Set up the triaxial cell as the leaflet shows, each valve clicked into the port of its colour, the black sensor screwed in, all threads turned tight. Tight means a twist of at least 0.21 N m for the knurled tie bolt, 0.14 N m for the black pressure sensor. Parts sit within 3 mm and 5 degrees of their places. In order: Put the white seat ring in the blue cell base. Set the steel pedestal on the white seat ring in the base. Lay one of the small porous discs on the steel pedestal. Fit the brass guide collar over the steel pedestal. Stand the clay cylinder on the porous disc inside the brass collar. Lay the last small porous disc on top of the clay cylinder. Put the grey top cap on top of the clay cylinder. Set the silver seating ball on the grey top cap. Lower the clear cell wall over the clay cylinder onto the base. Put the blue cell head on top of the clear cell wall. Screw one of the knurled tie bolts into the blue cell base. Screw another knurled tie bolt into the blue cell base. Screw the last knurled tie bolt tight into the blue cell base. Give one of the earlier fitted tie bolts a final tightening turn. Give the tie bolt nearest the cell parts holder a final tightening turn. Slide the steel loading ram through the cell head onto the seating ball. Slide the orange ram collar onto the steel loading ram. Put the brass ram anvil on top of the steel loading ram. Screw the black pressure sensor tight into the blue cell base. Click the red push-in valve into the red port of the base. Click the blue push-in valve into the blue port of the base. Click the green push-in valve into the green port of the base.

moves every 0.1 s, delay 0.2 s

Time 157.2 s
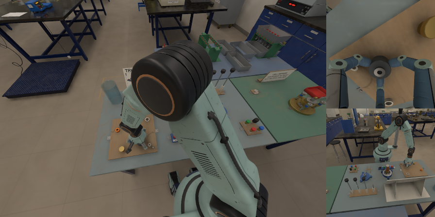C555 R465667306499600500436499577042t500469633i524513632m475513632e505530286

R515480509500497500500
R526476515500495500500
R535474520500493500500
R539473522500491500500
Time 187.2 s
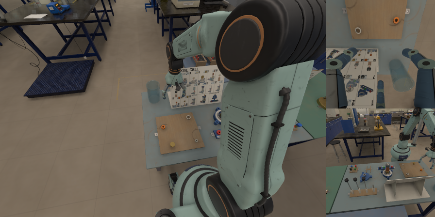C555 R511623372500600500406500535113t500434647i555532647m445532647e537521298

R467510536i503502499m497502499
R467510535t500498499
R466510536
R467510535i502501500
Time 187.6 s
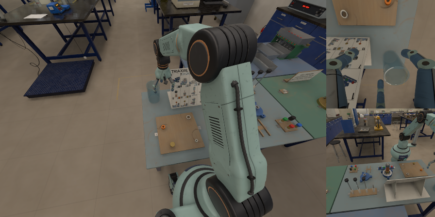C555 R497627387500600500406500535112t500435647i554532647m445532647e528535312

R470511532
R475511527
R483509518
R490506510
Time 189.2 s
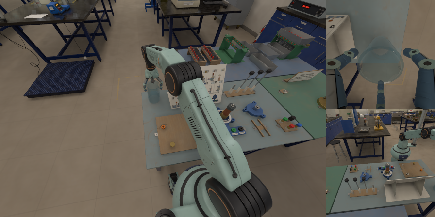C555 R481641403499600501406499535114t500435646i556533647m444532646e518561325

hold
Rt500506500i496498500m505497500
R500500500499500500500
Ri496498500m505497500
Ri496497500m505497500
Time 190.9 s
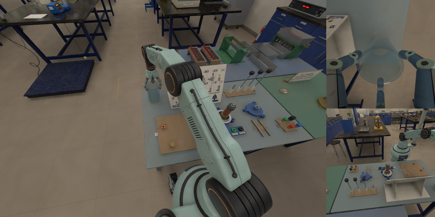C555 R481641403499600500406499535093t500444646i548527647m454526646e518561326

R501494498i478488497
R504487494
R511482483
R519480471
R525480462
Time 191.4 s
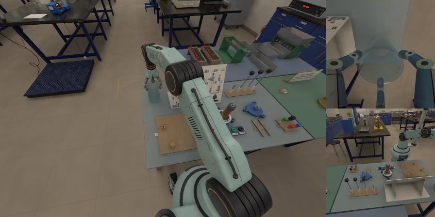C555 R483638401499600500406499535093t500444647i547527647m454526646e520554322

R527482458500500500500
R528483457
R528483457
R528484456
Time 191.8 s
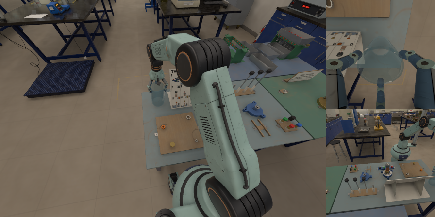C555 R493630384499600501406498535093t500444647i547527647m454526646e528532309

R529484456
R529484456
R529483457
R531483459
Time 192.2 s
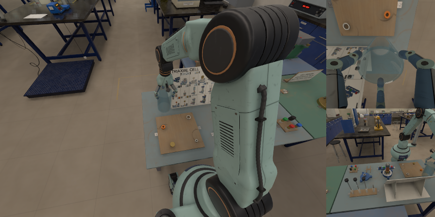C555 R506624366499600501406498535093t500444647i547527647m454526646e536517292

R533483462
R537482466
R541481471
R544481477
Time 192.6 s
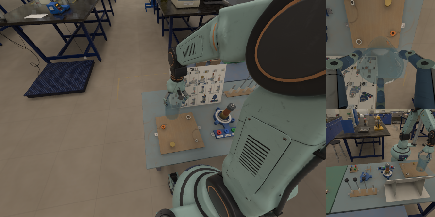C555 R520617348499600501406498535093t500444647i548527647m454526646e545508274

R547481483
R549481490
R549481497
R551481504
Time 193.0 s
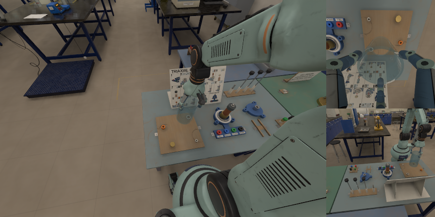C555 R540609339499600501406498535093t500444647i548527647m454526646e550505261

R551482509500500499500
R550483513
R551484516
R551484517
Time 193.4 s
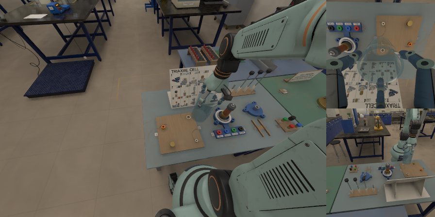C555 R562602340499600501406498535093t500444647i547527647m454526646e552505261

R551484517
R550484517
R550484517
R550487517
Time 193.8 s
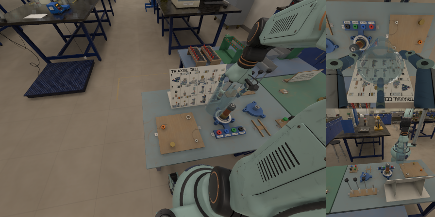C555 R583595347499600501406499535093t500444647i547527647m454526646e557507270

R550490516
R543498514
R533507510
R519516506
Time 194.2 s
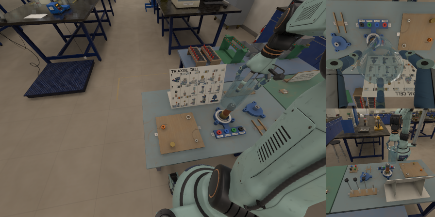C555 R605590354499600501406499535093t500444647i547527647m454526646e565511280

R507523502
R500525500
R499526499
R500525500
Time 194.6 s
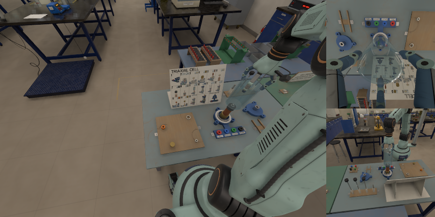C555 R612599356500600501406499535093t500444647i547527647m454526646e569513284

R500525500
R499525500
R499525499
R500524499
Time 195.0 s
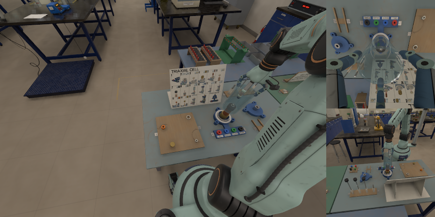C555 R612610356500600501406500535093t500444647i547527647m454526646e570515287

R500524499
R500523500
R500521500
R500514500
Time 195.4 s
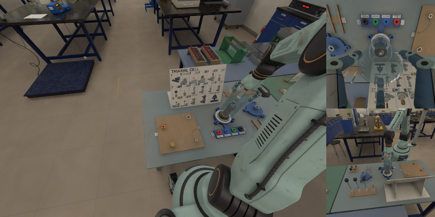C555 R612622356500600501406500535093t500444647i547527647m454526646e573518291

R500508500
hold
hold
Ri479487497m522489497
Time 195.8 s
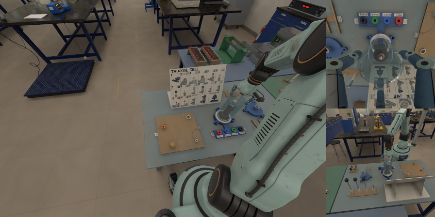C555 R612628356500600501406500535093t500444647i547527647m454526646e574519293

hold
hold
R500501499
R500503499
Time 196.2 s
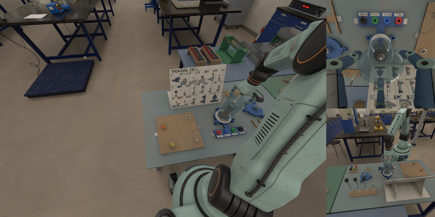C555 R612628356500600501406500535093t500444647i548527647m454527646e574519293

R500503499
R500503499
R500503499
R500503500
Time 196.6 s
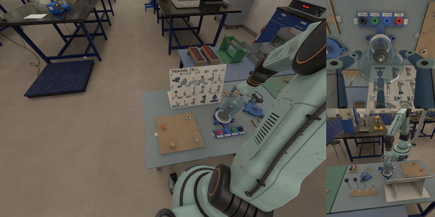C555 R612630356500600501406500535093t500444647i548527647m454527646e574519293

R500504500
R499504500
R499504500
R500504500
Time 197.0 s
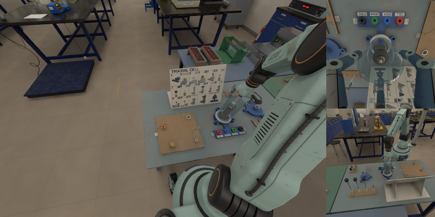C555 R612632356500600501406500535093t500444647i548527647m454527646e574520294

R500505500i478489497
R500504500
R500502499
R500502499
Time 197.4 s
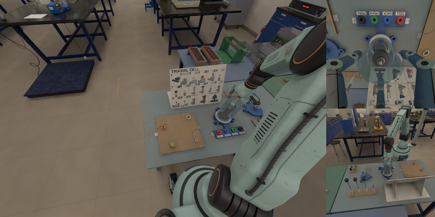C555 R612633356500600501406500535093t500444646i548527647m454527646e575521295

hold
hold
R500499500
hold
hold
hold
R500499500
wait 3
R500500500t500511500i485491499m515492499
R500502499t500503500i495497500m504498500
R500503499t500499500i501501500m499501500
Rt500497500i503502500m497502500
Rt500495500i504502500m495503500
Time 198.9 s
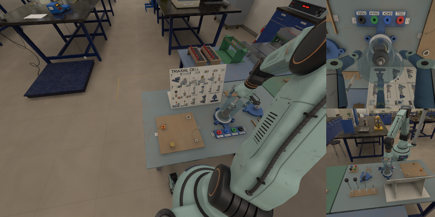C555 R612633356500600501406500535095t500444646i548528647m453527647e575521295

Rt500494500i506503500m493504500
Rt500497500i503502500m495502500
Rm498501500
hold
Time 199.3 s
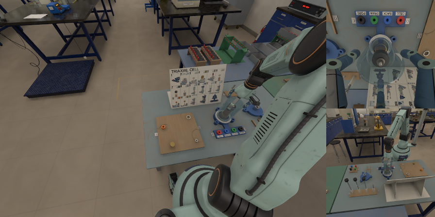C555 R612634356500600501406500535107t500438647i553530647m447531647e575521295

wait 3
R500498500
R500490500
R500482500
R500477500
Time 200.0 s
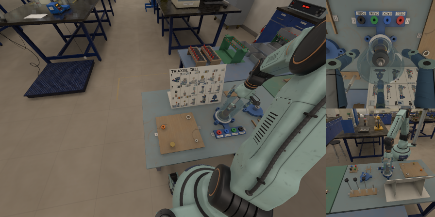C555 R612632356500600501406500535108t500438647i554531647m446531647e574520294

R500476500
R500483500
R500491500
R500496500
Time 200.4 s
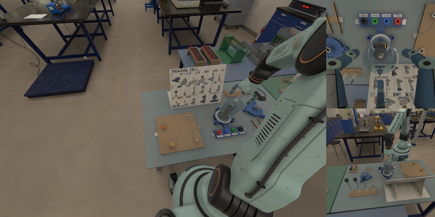C555 R612623356500600501406500535108t500438647i554531647m446531647e572517291

hold
hold
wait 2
B500497500
B500494500
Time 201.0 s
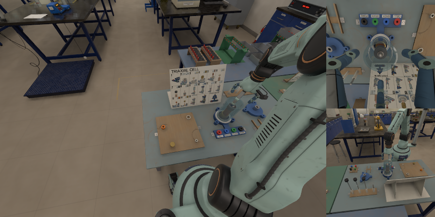C555 R612622356500600501406500535108t500438647i554531647m446531647e572517291

B500491500
B500489500
B500486500
B500484500
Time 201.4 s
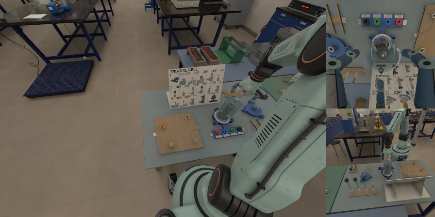C555 R612622356500600501406500535108t500438647i554531647m446531647e572517291

B501481500
B501479500
B500477500
B500475500
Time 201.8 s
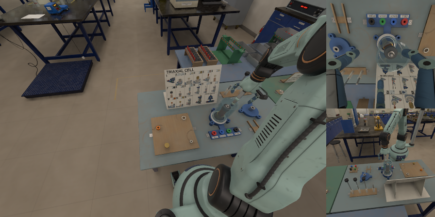C555 R612622356500600501406500535108t500438647i554531647m446531647e572517291

B500473500
B500470500
B501469500
B501467500
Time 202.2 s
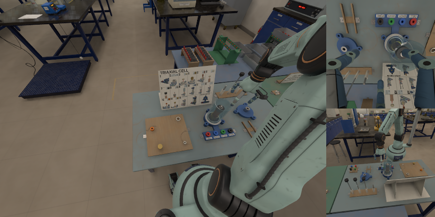C555 R612622356500600501406500535108t500438647i554531647m446531647e572517291

B500466500
B500464500
B501463500
B501462500
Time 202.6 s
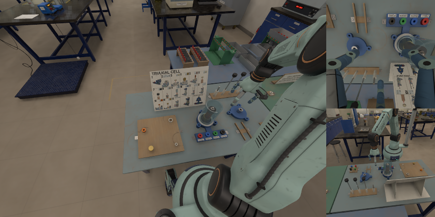C555 R612622356500600501406500535108t500438647i554531647m446531647e572517291

B500462499
B500461499
B501460500
B501460500
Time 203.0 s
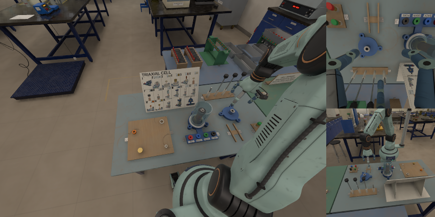C555 R612622356500600501406500535108t500438647i554531647m446531647e573517291

B501460500
R500500500 B500461500
B500462500
B500461500
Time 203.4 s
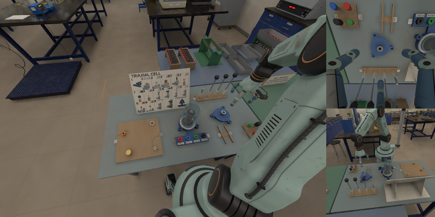C555 R612622356500600501406500535108t500438647i554531647m446531647e572517290

B501462500
B501463500
B501465500
B500466500
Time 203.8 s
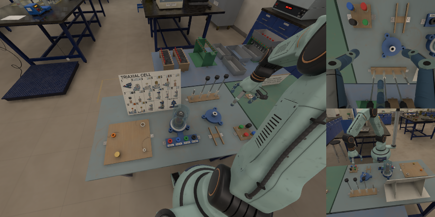C555 R612622356500600501406500535108t500438647i554531647m446531647e572517290

B500467500
B500468500
B501470500
B501473500
